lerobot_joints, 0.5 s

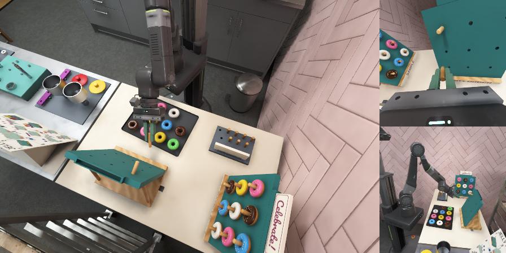R joints -40 23 111 28 -9 -11, 493 271 224, 66 46 -59, 44 -88 -19, 12. Torso joints 531. Base. Camera 597 552 888, -32 -26 -91, -60 80 -1
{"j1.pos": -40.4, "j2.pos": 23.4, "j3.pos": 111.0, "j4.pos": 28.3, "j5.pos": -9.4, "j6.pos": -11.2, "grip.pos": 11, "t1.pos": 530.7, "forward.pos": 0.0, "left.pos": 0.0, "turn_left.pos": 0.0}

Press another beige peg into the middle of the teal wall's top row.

{"j1.pos": -35.9, "j2.pos": 25.1, "j3.pos": 106.3, "j4.pos": 42.4, "j5.pos": -23.9, "j6.pos": -31.5, "grip.pos": 0, "t1.pos": 530.6, "forward.pos": 0.0, "left.pos": 0.0, "turn_left.pos": 0.0}
